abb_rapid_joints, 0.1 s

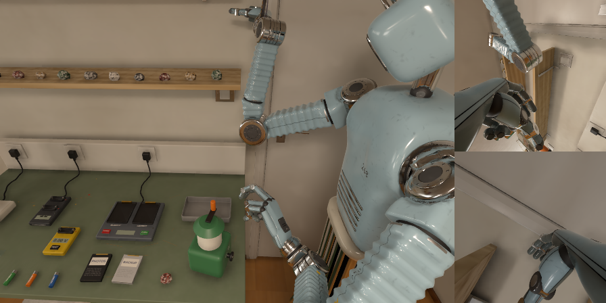R joints 61 19 28 129 -62 -86 87, 375 -507 1519, 86 -50 15, -49 -87 -8, 108, tips 16 23 126, 25 155 127, 7 155 127, -11 156 122, -28 156 103. L joints 44 39 -109 113 -90 -73 101, 353 -72 1020, 81 -38 -44, -16 58 -80, 51, tips 16 -55 128, 26 -123 127, 7 -123 127, -10 -63 72, -21 -61 63. Torso joints 514. Camera 376 518 1609, 5 -84 -55, -100 -5 -1
T_ROB_R: MoveAbsJ [61.0,18.7,28.5,128.7,-61.8,-85.9,87.4], vmax, fine, tool0;
T_ROB_R: g_MoveTo 108.0;
T_ROB_R: Set_thumb [16.1,22.8,126.3];
T_ROB_R: Set_index [24.9,155.3,127.3];
T_ROB_R: Set_middle [6.5,155.1,127.3];
T_ROB_R: Set_ring [-11.4,155.8,122.5];
T_ROB_R: Set_little [-28.0,155.9,102.9];
T_ROB_L: MoveAbsJ [44.3,39.1,-108.5,112.8,-90.4,-73.1,100.7], vmax, fine, tool0;
T_ROB_L: g_MoveTo 50.8;
T_ROB_L: Set_thumb [16.2,-55.4,127.8];
T_ROB_L: Set_index [25.6,-122.6,127.5];
T_ROB_L: Set_middle [6.9,-122.9,127.2];
T_ROB_L: Set_ring [-9.7,-62.8,72.2];
T_ROB_L: Set_little [-20.7,-60.8,62.7];
Set_torso [513.9];

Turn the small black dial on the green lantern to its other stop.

T_ROB_L: MoveAbsJ [45.6,42.4,-112.5,109.5,-94.9,-69.7,101.9], vmax, fine, tool0;
T_ROB_L: g_MoveTo 51.3;
T_ROB_L: Set_thumb [16.3,-55.0,128.1];
T_ROB_L: Set_index [25.7,-123.2,127.4];
T_ROB_L: Set_middle [6.9,-123.1,127.3];
T_ROB_L: Set_ring [-10.0,-62.8,72.0];
T_ROB_L: Set_little [-20.3,-60.9,62.8];
